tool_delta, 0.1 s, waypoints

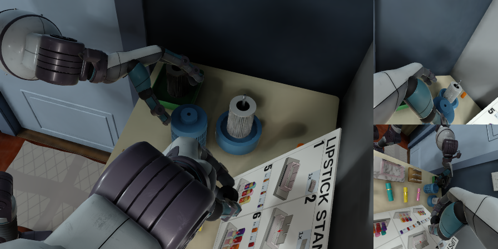R 53 527 245, 62 79 3, -33 21 92, 20, tips 21 38 153, 34 78 154, 9 79 154. L -17 657 536, 70 60 -40, -50 1 -86, 104, tips 21 4 153, 34 -120 155, 9 -120 155. Base. Camera 785, 0 82 57, 100 0 0

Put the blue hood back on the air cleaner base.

R500500501500500500485t501514496i499491498m500494498 L463517494499504500499t500500500i500500500m500501500 B500500500
